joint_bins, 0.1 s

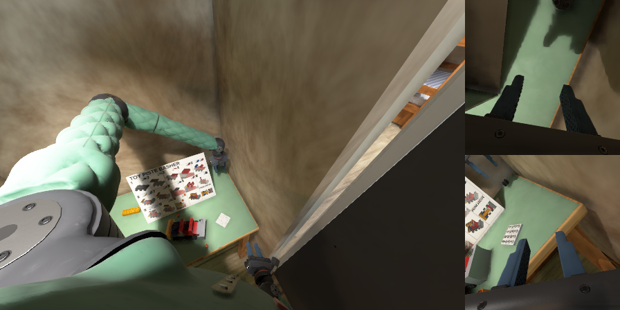R joints -15 32 -56 119 -47 -29 87, 368 43 74, 74 55 -39, 37 -81 -45, 35. L joints 80 54 -120 96 81 -53 97, 696 392 110, -3 -4 -100, 79 -62 0, 48. Torso joints 904. Base. Head 25 45. Camera 133 38 915, 64 30 -71, 42 -91 0

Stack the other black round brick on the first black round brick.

128 128 128 129 129 127 128 80 127 126 128 120 133 130 120 112 127 128 128 128 128 128
